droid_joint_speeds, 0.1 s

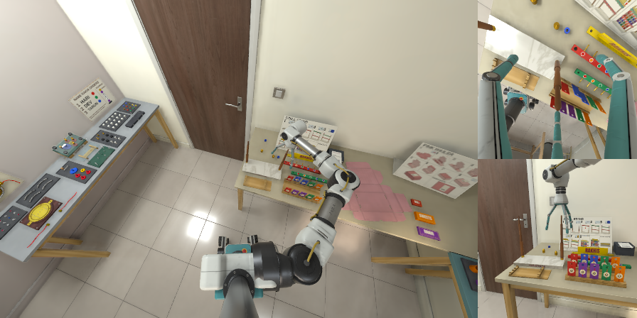R joints 87 47 -93 79 88 -84 141, 663 -363 227, 0 -1 -100, -32 -95 0, 175, tips 0 -96 200, 83 48 200, -84 49 200. Torso joints 468. Base. Camera 49 -12 1198, 53 -1 -85, -3 -100 0

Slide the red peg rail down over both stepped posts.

[0.25, 0.02, 0.15, 0.04, 0.11, -0.36, 0.01, 0.00, 0.000, 0.000, 0.000, 0.000, 0.000, 0.000, 0.000, 0.000, 0.000, 0.000, 0.000, 0.000, 0.00]
